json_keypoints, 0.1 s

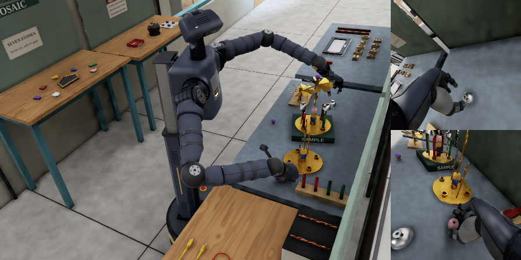R 452 -244 19, -24 29 -93, 77 63 0, 23, tips 15 26 125, 24 63 126, 6 64 126, -10 40 66, -22 39 60. L 676 401 80, 0 0 -100, -87 -49 0, 23, tips 15 -21 125, 15 -73 126, 7 -44 74, -10 -41 66, -21 -40 59. Base. Camera 503 -1385 1103, -28 76 -58, 96 27 -11
{"right": {"points": [481.0, -279.0, 130.0, 436.0, -257.7, 18.8, 469.0, -230.8, 18.7], "thumb": [14.9, 26.3, 124.6], "index": [24.4, 63.4, 126.0], "middle": [6.0, 64.5, 125.6], "ring": [-9.9, 40.0, 66.2], "little": [-21.5, 38.8, 60.0]}, "left": {"points": [675.8, 401.6, 200.4, 657.4, 390.6, 80.4, 694.9, 411.6, 80.4], "thumb": [15.5, -20.6, 124.7], "index": [15.4, -73.3, 125.9], "middle": [6.6, -43.7, 73.7], "ring": [-9.7, -40.6, 66.4], "little": [-21.0, -39.5, 59.1]}, "base": [0.0, 0.0, 0.000]}

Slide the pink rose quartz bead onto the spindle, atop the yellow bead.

{"right": {"points": [481.1, -279.1, 129.8, 436.4, -257.5, 18.6, 468.6, -231.2, 18.5], "thumb": [14.9, 27.3, 124.6], "index": [23.4, 62.4, 126.0], "middle": [6.0, 63.5, 125.6], "ring": [-10.0, 40.1, 66.0], "little": [-21.3, 38.7, 60.0]}, "left": {"points": [675.8, 401.5, 200.4, 657.3, 390.5, 80.4, 695.0, 411.6, 80.4], "thumb": [15.6, -21.3, 124.7], "middle": [6.6, -44.1, 73.0], "ring": [-9.7, -40.7, 66.0], "little": [-20.8, -39.5, 59.1]}, "base": [-0.1, 0.0, 0.000]}
